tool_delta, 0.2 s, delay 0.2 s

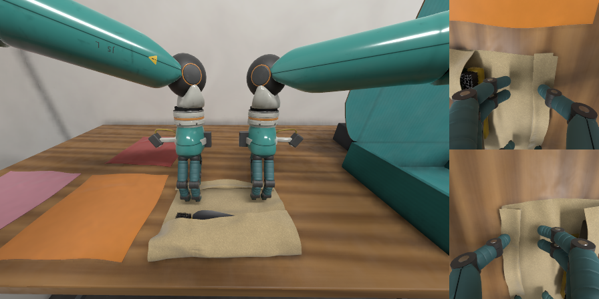R 77 244 274, 0 99 -13, -1 -13 -99, 40, tips 0 -29 145, 12 28 147, -12 28 146. L -69 242 268, 0 99 -14, 0 14 99, 40, tips 0 29 145, 12 -28 146, -12 -28 146. Base. Head 0 28. Camera 1067, 0 47 88, 100 0 0

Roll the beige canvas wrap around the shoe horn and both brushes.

R500500500500500500501t500500500i500500500 L500506502500500500499t500500500i500500500m500500500 B500500500
